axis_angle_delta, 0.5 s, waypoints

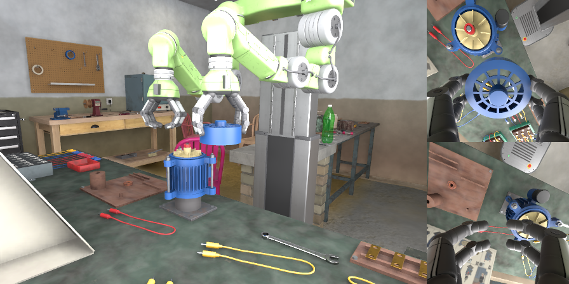R 532 -97 237, 6 3 -100, -40 92 0, 27, tips 18 -21 130, 18 21 131, -18 21 130, -18 -21 130. L 523 122 258, 0 1 -100, -87 50 0, 94, tips 19 56 148, 18 -54 147, -18 -55 147, -18 57 146. Base. Camera 1076 573 356, -75 -64 -18, -65 76 1

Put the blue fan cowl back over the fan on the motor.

right position: -0.7 -11.5 -0.2; rotation: -0.07 0.19 -0.98 6.6; gripper: 2.6; thumb: 0.0 0.0 0.0; index: 0.0 0.0 0.0; middle: 0.0 -0.1 0.0; ring: 0.0 0.0 0.0
left position: 0.2 -10.8 -0.6; rotation: -0.80 -0.59 -0.07 0.4; gripper: 8.0; thumb: 0.0 -3.9 -0.4; index: 0.5 6.2 -1.6; middle: 0.5 6.1 -1.5; ring: 0.5 -6.5 -1.7
base: 0.0 0.1 0.0
